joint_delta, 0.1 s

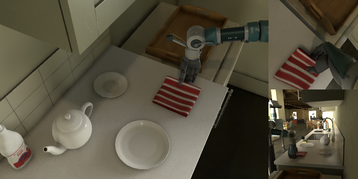R joints 100 73 -113 95 -88 76 -74, 488 -362 27, -5 61 -79, 6 -79 -61, 37, tips 15 9 125, 21 60 125, 4 62 125, -13 58 122, -28 81 109. Torso joints 720. Camera 296 398 869, 32 -56 -76, -87 -49 -1

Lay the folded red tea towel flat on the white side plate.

R502499501499501503500493t500508500i500500500m500500500r500500500l500496500
